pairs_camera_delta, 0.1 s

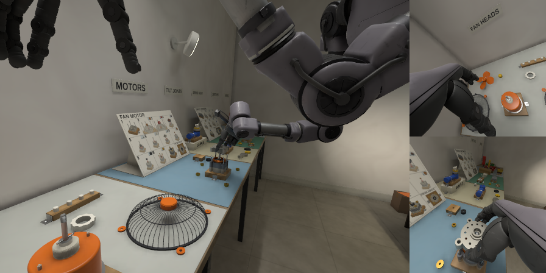R 70 47 896, -46 82 35, 38 -17 91, 64, tips 15 9 125, 24 88 126, 5 89 125, -12 42 56, -28 39 51. L -143 -88 223, -5 98 20, 100 4 5, 96, tips 15 12 123, 26 -105 124, 5 -106 125, -16 -106 122, -40 -102 103. Base. Camera 360, 5 -98 -20

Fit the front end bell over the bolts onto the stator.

R: position x=+0 y=+11 z=+3 grip=-14 thumb thumb_x=+3 thumb_y=+32 thumb_z=-6 index index_x=-1 index_y=-16 index_z=-1 middle middle_x=+0 middle_y=-19 middle_z=-3 ring ring_x=+0 ring_y=+0 ring_z=+0 little little_x=+0 little_y=+0 little_z=+0 | L: position x=+0 y=+0 z=+0 | base forward=+0 left=+0 turn_left=+0.0
